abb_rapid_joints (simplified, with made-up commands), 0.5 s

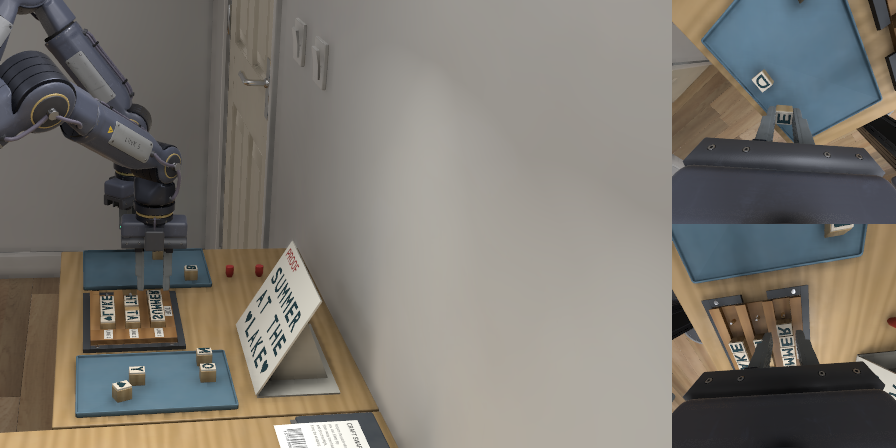R joints -35 70 8 68 -28 59 -40, 469 155 53, 0 0 -100, 99 12 0, 33. L joints 25 29 1 109 -32 38 -32, 403 373 54, 0 0 -100, -52 -85 -1, 23. Torso joints 499. Base. Camera 644 -1494 796, 8 93 -35, 100 -6 8
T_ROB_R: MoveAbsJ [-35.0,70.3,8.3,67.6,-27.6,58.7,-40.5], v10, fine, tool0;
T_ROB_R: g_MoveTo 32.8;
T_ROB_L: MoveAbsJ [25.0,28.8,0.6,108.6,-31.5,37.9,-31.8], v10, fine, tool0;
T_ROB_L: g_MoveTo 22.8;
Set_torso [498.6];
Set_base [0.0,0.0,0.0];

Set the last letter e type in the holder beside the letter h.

T_ROB_R: MoveAbsJ [-33.8,57.4,-4.7,85.9,-17.7,48.8,-1.3], v300, fine, tool0;
T_ROB_L: MoveAbsJ [5.9,28.7,-9.5,111.8,-24.8,37.4,17.9], v200, fine, tool0;
T_ROB_L: g_MoveTo 0.0;
Set_base [0.1,0.0,0.0];
